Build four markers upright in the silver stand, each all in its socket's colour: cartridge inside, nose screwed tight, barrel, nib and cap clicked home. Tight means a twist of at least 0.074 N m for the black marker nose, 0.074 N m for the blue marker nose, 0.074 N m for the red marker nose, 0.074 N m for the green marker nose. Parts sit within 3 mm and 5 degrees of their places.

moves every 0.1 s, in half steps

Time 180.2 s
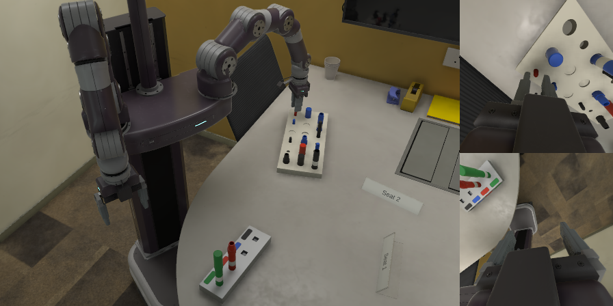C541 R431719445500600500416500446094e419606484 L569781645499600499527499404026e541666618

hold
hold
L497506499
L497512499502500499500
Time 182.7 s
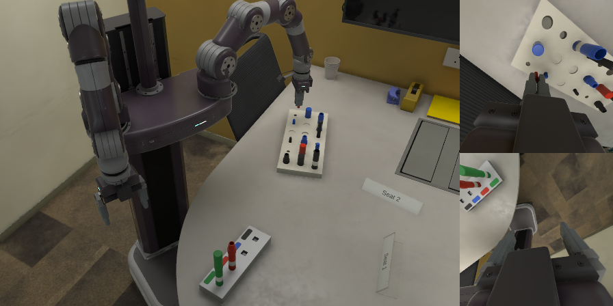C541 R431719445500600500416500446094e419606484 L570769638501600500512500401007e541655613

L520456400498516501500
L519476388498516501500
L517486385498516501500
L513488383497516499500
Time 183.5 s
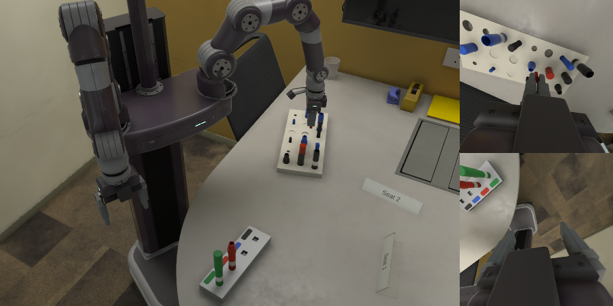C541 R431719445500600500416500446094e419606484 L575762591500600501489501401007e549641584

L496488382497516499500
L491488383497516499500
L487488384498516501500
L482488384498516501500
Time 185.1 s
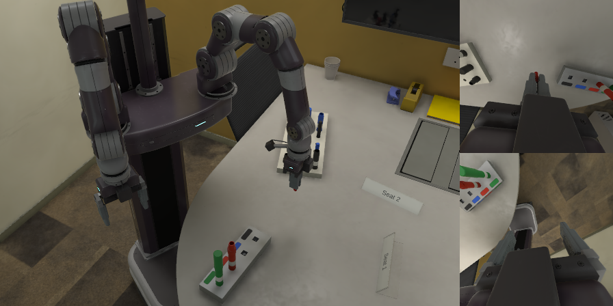C541 R431719445500600500416500446094e419606484 L548753500501600501445501416007e529633522

L432488403498516501500
L429488408498516501500
L425490410498516501500
L422490413498516501500
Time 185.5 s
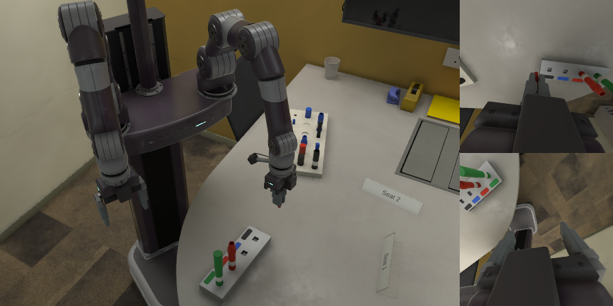C541 R431719445500600500416500446094e419606484 L533751481501600501436501423007e518633512

L420490414498516501500
L418490418498516501500
L415490420498516501500
L414490423498516501500
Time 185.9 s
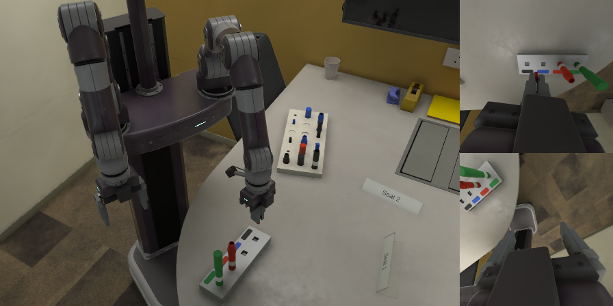C541 R431719444500600500416500446094e419606484 L516749463502600501427502431007e506636504

L415492427499516503500
L424498438499516503500
L435506450498514501500
L457512469498512501500
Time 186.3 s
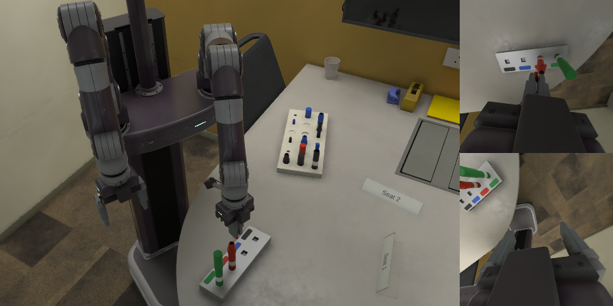C541 R431719444500600500416500446094e419606484 L501749451501600501420502440007e496640498

L477514484498510501500
L491510494
hold
hold
hold
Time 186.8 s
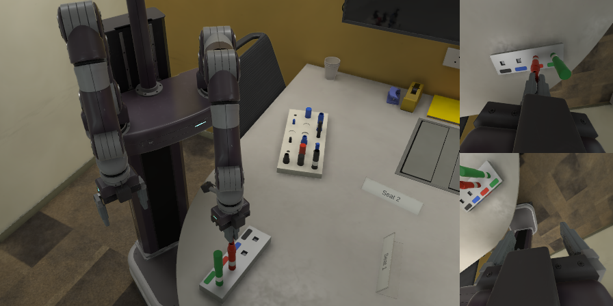C541 R431719444500600500416500446094e418606484 L499751450501600500418501443007e495643496

hold
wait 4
L502498506
hold
hold
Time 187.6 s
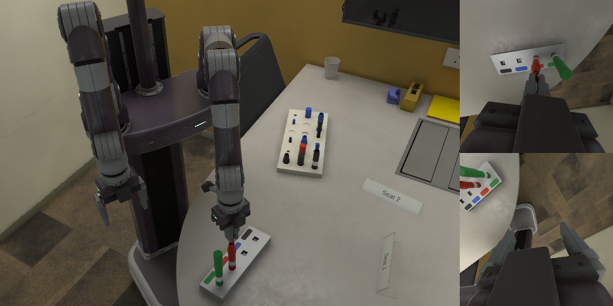C541 R431719444500600500416500446094e418606484 L499751450501600500418501443007e495643497

hold
L501500504
L500504507
L501508509
L500510507
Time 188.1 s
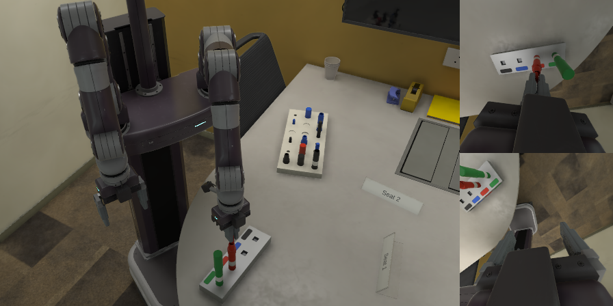C541 R431719444500600500416500446094e418606484 L499752451501600500418501443007e495643497

L501510504
L499510503
L499498503
hold
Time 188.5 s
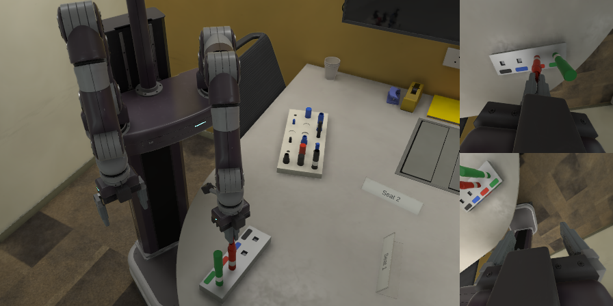C541 R431719444500600500416500446094e418606484 L499753451501600500418501443007e495644496

L501494502
hold
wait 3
L499494503
L499488503
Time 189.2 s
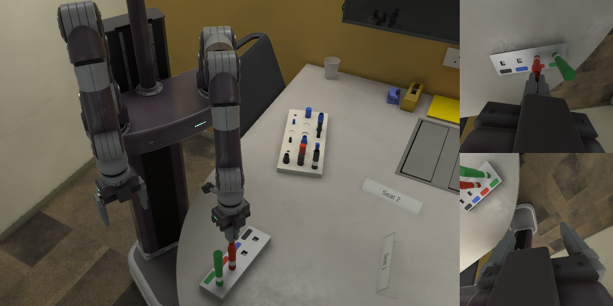C541 R431719444500600500416500446094e419606484 L499753451501600500418501443007e495643496

L501486502
L501488502
hold
hold
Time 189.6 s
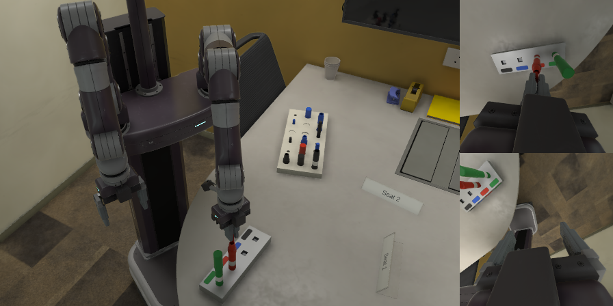C541 R431719444500600500416500446094e418606484 L499751451501600500418501443007e495642497

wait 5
L499500503
L499504503
L501508502
L501510502
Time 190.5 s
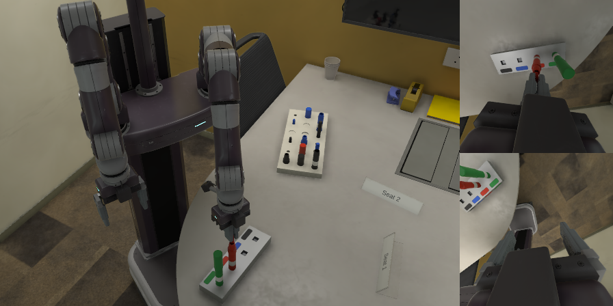C541 R431719444500600500416500446094e419606484 L499752451501600500418501443007e495643497

L501510502
L499510503
L499510503
L499510503
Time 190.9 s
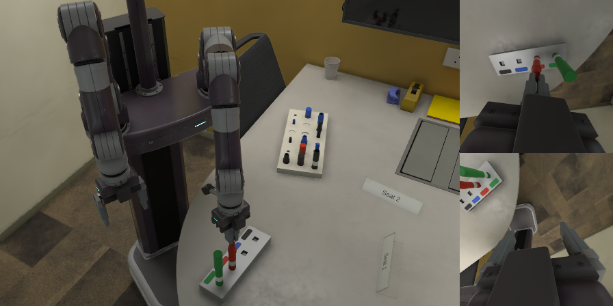C541 R431719444500600500416500446094e419606484 L499755451501600500418501443007e495645496

L501510502
L501510502
L501510502
L499506503
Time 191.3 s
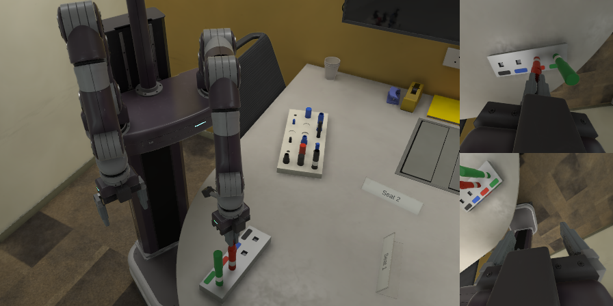C541 R431719444500600500416500446094e419606484 L499757451501600500418501443007e495647495

L499498503
hold
hold
hold
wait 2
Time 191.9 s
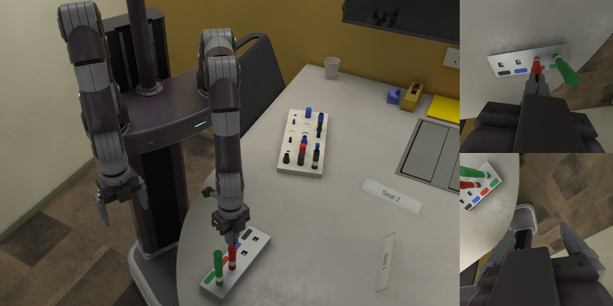C541 R431719444500600500416500446094e419606484 L499757451501600501418501442007e495647495

L501498502500500500519
hold
hold
L501498504
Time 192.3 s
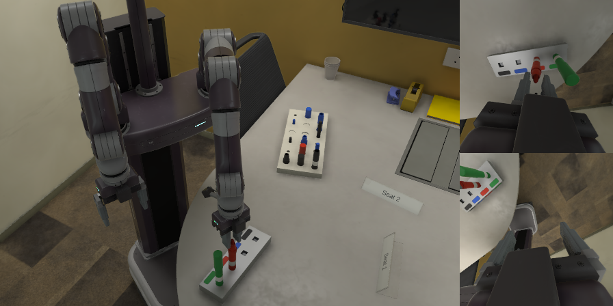C541 R431719444500600500416500446094e419606484 L499757451501600501418501442026e495647495

L501496504498500501516
L499490503
L501480502
L511466509
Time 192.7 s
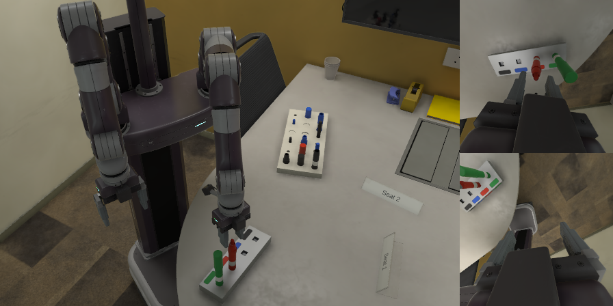C541 R431719444500600500416500446094e419606484 L500754451500600500418500443042e495645496

L526456517
L553464532500496500500
L577482547502492499500
L592498558502490499500
